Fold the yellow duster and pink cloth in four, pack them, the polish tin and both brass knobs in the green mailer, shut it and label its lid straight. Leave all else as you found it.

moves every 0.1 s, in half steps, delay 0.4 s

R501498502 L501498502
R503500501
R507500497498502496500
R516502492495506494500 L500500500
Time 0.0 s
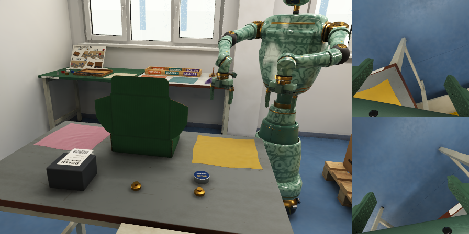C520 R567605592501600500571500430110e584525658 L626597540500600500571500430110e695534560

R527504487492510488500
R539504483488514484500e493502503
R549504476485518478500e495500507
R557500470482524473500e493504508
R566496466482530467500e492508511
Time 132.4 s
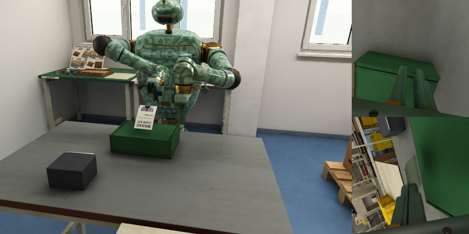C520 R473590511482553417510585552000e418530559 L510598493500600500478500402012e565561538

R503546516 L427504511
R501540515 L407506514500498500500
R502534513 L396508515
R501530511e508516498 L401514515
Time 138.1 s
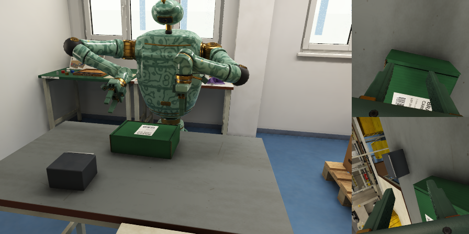C520 R428594525482553417511585551050e374534585 L518590506499600499479499402051e578556539

hold
hold
hold
hold
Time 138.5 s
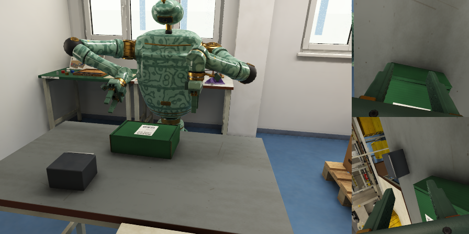C520 R428594525482553417511585551050e374534585 L524588506500600500479500402051e583555541

hold
hold
hold
hold
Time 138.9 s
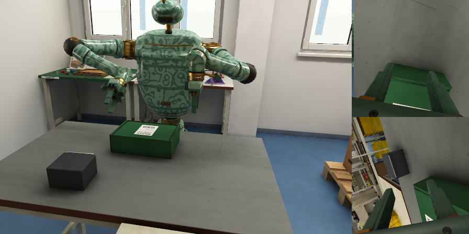C520 R428594525482553417511585551050e374534585 L524588506500600500479500402051e583555541

hold
hold
hold
hold
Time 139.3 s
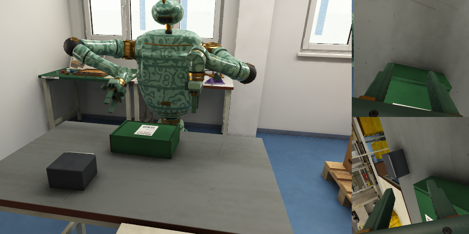C520 R428594525482553417511585551050e374534585 L523588506500600500479500402051e583555541

done
